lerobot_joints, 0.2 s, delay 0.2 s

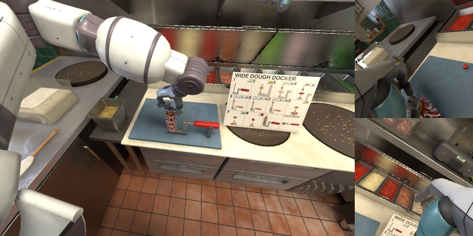R joints 112 35 -52 102 68 -112 54, 682 -125 1461, 0 0 -100, 100 0 0, 119, tips 21 -14 152, 30 130 154, 6 130 155. L joints 124 37 -115 125 78 -104 154, 559 160 1083, 0 -1 -100, -36 -93 1, 18, tips 24 -31 133, 26 -85 135, 9 -54 93. Torso joints 527. Base. Head 14 48. Camera 156 20 1500, 65 17 -74, 25 -97 0
{"right_j1.pos": 111.8, "right_j2.pos": 35.1, "right_j3.pos": -52.4, "right_j4.pos": 101.9, "right_j5.pos": 67.8, "right_j6.pos": -111.6, "right_j7.pos": 54.2, "right_grip.pos": 100, "right_thumb_x.pos": 21.3, "right_thumb_y.pos": -13.6, "right_thumb_z.pos": 151.9, "right_index_x.pos": 30.0, "right_index_y.pos": 129.6, "right_index_z.pos": 153.6, "right_middle_x.pos": 5.7, "right_middle_y.pos": 130.3, "right_middle_z.pos": 154.5, "left_j1.pos": 124.0, "left_j2.pos": 37.1, "left_j3.pos": -114.6, "left_j4.pos": 125.5, "left_j5.pos": 78.3, "left_j6.pos": -103.9, "left_j7.pos": 154.0, "left_grip.pos": 15, "left_thumb_x.pos": 24.0, "left_thumb_y.pos": -31.3, "left_thumb_z.pos": 133.5, "left_index_x.pos": 25.9, "left_index_y.pos": -84.8, "left_index_z.pos": 135.2, "left_middle_x.pos": 8.7, "left_middle_y.pos": -54.1, "left_middle_z.pos": 92.7, "t1.pos": 526.6, "forward.pos": 0.0, "left.pos": 0.0, "turn_left.pos": 0.0, "pan.pos": 14.5, "tilt.pos": 47.7}

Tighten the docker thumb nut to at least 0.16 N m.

{"right_j1.pos": 111.8, "right_j2.pos": 35.1, "right_j3.pos": -52.4, "right_j4.pos": 101.9, "right_j5.pos": 67.8, "right_j6.pos": -111.6, "right_j7.pos": 54.2, "right_grip.pos": 100, "right_thumb_x.pos": 21.2, "right_thumb_y.pos": -13.5, "right_thumb_z.pos": 151.9, "right_index_x.pos": 30.0, "right_index_y.pos": 129.5, "right_index_z.pos": 153.6, "right_middle_x.pos": 5.7, "right_middle_y.pos": 130.2, "right_middle_z.pos": 154.5, "left_j1.pos": 124.2, "left_j2.pos": 37.5, "left_j3.pos": -114.8, "left_j4.pos": 126.1, "left_j5.pos": 76.7, "left_j6.pos": -103.2, "left_j7.pos": 151.6, "left_grip.pos": 12, "left_thumb_x.pos": 23.9, "left_thumb_y.pos": -31.5, "left_thumb_z.pos": 133.3, "left_index_x.pos": 25.8, "left_index_y.pos": -76.7, "left_index_z.pos": 135.2, "left_middle_x.pos": 8.7, "left_middle_y.pos": -54.1, "left_middle_z.pos": 92.8, "t1.pos": 526.5, "forward.pos": 0.1, "left.pos": -0.1, "turn_left.pos": 0.0, "pan.pos": 14.4, "tilt.pos": 47.6}
